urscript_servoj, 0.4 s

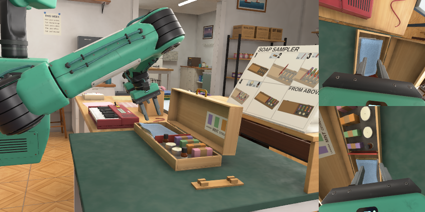R joints 119 3 -108 99 -85 71 1, 542 102 142, 37 1 -93, -93 -6 -37, 46. L joints 99 63 -85 120 80 -85 -34, 569 298 158, 41 -1 -91, 91 -1 41, 30. Torso joints 454. Base. Camera 154 -957 379, 36 92 -17, 93 -36 5
servoj([2.0806, 0.0570, -1.8804, 1.7291, -1.4857, 1.2457, 0.0095]) # right
rq_move(149) # right
servoj([1.7248, 1.0953, -1.4807, 2.0883, 1.3886, -1.4913, -0.5854]) # left
rq_move(185) # left
set_torso([0.454])
set_base([0.000, 0.000, 0.0000])

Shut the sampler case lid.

servoj([2.1213, 0.2593, -1.8657, 1.8931, -1.4155, 1.2772, -0.1673]) # right
rq_move(108) # right
servoj([1.7817, 0.9848, -1.4376, 2.0092, 1.4111, -1.5461, -0.5623]) # left
set_base([0.000, 0.000, 0.0002])
